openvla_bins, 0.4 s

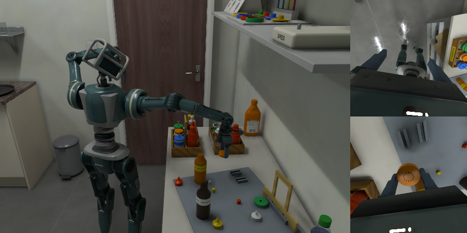R 275 206 1547, 1 92 40, 17 39 -90, 57. L -416 -259 1978, 1 91 41, 92 15 -35, 110. Base. Camera 982, -1 -91 -41

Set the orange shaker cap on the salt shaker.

137 85 193 128 123 125 110 128 128 128 128 128 128 255 128 128 128
